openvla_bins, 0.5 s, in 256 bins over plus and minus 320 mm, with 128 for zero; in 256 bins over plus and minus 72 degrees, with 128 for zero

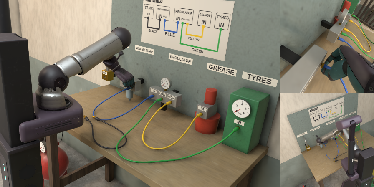R -63 -38 1656, 15 77 62, 83 24 -50, 3, tips 17 33 124, 16 57 125, 7 45 63, -10 43 56, -22 42 51. Base. Camera 684, 6 -93 -36

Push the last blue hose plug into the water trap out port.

130 127 130 128 128 128 0 127 128 128 128 128 128 128 128 128 128 128 128 128 128 128 128 128 128
